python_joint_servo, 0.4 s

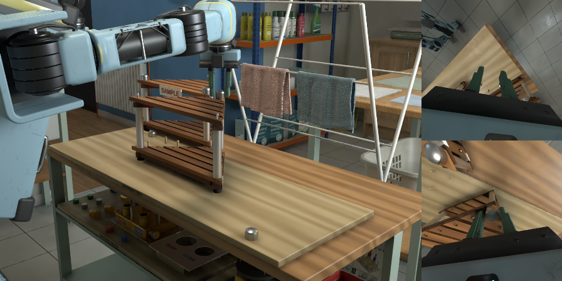R joints 116 6 -94 45 -84 92 1, 632 -81 225, 1 0 -100, 62 -78 0, 34. L joints 128 71 -95 114 101 -99 -9, 412 366 272, 0 -1 -100, 80 60 0, 35. Torso joints 463. Base. Camera -313 -1144 510, 62 73 -29, 76 -65 0
right.servo_j([2.019, 0.096, -1.636, 0.790, -1.458, 1.604, 0.023])
right.gripper.move(0.034)
left.servo_j([2.239, 1.237, -1.655, 1.996, 1.769, -1.728, -0.154])
left.gripper.move(0.035)
torso.move(0.463)
base.move(0.000, 0.000, 0.000)

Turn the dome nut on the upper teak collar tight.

right.servo_j([2.010, 0.097, -1.614, 0.794, -1.484, 1.614, -0.888])
